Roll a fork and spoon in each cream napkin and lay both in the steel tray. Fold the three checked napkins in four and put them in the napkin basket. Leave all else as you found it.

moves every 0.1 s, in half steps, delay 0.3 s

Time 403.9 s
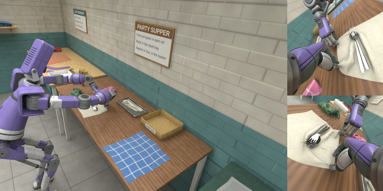C527 R430731617503600505441498581028t515522625i521565625m504565625r488566621e407672537 L404725644508599508415503553000t511460624i521451625m504449626r487453622e309680648

R495508506t500509499i500495500m500495500
R496508505i500495500m500495500r500495500
R496508505t501506500i500494500m500495500r500495500
R496508505t501506500i500494500m500495500r500495500
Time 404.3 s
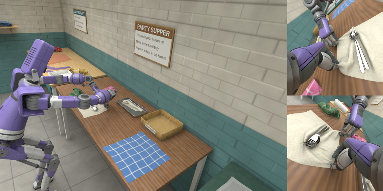C527 R430731618503600505441498581016t514527625i521559626m504558625r488560621e406672538 L404725645508599508415503552000t511460624i521451625m504449626r487453622e309680648

R495508506t501507500i500494500m500495500r500495500
R495508506t501509499i500494499m500494500r500495500
Rt501509499i500494498m500494499r500495500
Rt501508500r500495500
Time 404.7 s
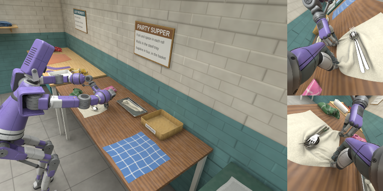C527 R429731619503600505441498581006t514531625i521552626m504552626r488554622e406672538 L404725644508599508415503553000t511460624i521451625m504449626r487453622e309680648

Rt501508499r500496500
Rt501510499m500499500
R499508502i500501500
Rt502516495i500495499m500497499
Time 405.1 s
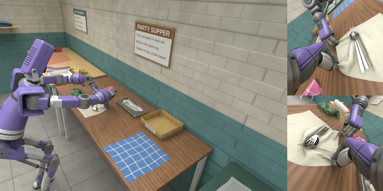C527 R429731619503600505441498581000t514535626i521549625m504547625r488548622e406672539 L404725644508599508415503553000t511460624i521451625m504449626r487453622e309680648

Rt503524491i499489496m501494497
Rt503527489i498486495m501493496
hold
R500500500500500500500
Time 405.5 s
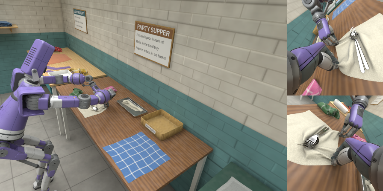C527 R429731619503600505441498581000t515539626i522550626m504547626r488547622e406672539 L404725645508599508415503552000t511460624i521451625m504449626r487453622e309680648

R500498497500502500500i501486494
R498494496500504500500
R495488496500506500500t504526489
R497482495501506498500
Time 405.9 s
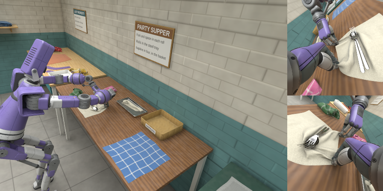C527 R429731619503600505441498581000t514539626i519550626m504547626r488547622e406672538 L404725645508599508415503552000t511460624i521451625m504449626r487453622e309680648

R497482495501506498500
R498484496501506498500i497486494
R497488497
R498492499500502500500
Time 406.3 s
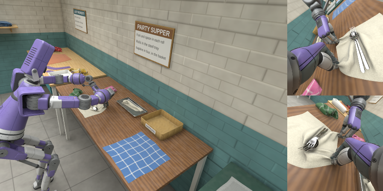C527 R428728618504600505445498583000t515541625i523551626m504545624r488547622e409671533 L404725645508599508415503553000t511460624i521451625m504449626r487453622e309680648

hold
hold
hold
R497494497500502500500 L498494499
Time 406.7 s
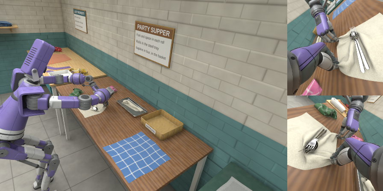C527 R428726618505600505446498584000t515541625i523550626m504545625r488547622e410670531 L404725645508599508415503552000t511460624i521451625m504449626r487453622e309680648

R495486496 L495488496
R494478492501504498500 L492480494
R489476488501506498500 L488476493
R486474486501506498500 L485476490498500499500
R484476485501506498500 L485478487
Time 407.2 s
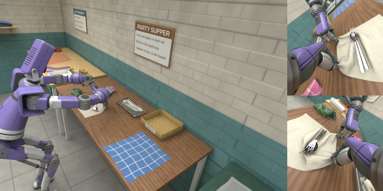C527 R427723617505600505448498585000t515541625i523550626m504545625r488547622e411668529 L404723644508599508415503552000t511460624i521451625m504449626r487453622e308680648

R480478484501506498500 L481482485
R477480481503506497500e510478459 L478482482
R474482478503506497500 L474486481
R472488477501506498500 L472490480503500500500
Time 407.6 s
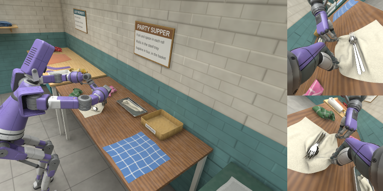C527 R423718614507600506452498588000t515541625i523550626m504545625r488547622e413666522 L400718641509599507415504552000t511460624i521451625m504449626r487453622e304678650

R472492477501504498500 L472494480
R472498477503504497500 L472498480
R473504476503504497500 L474504478500500500500
R475506477500504497500 L472510477
